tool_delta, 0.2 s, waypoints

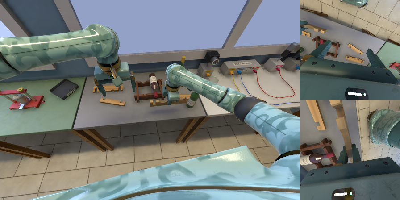R 107 554 370, -1 100 0, 12 0 -99, 14. L -128 382 310, 0 100 0, -98 0 -21, 110. Base. Head -12 55. Camera 684, 0 82 57, 100 0 0

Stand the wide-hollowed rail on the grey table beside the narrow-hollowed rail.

R500500500500500500486 L500500500 B505502506
